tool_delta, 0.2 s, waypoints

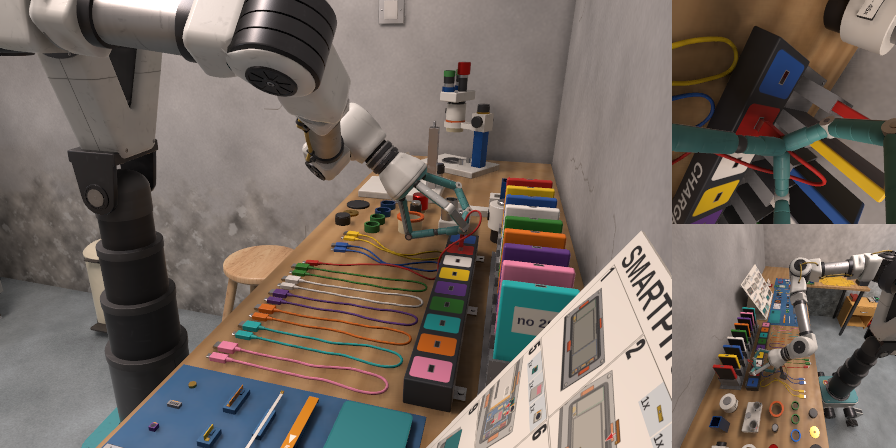R 241 351 833, 74 64 -22, 61 -77 -21, 0, tips 0 -5 164, 6 1 168, -7 2 168. Base. Camera 409, 0 36 93, 100 1 0

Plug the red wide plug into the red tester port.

R500497500500501500500t500504498i486494492m513495492 B500500500
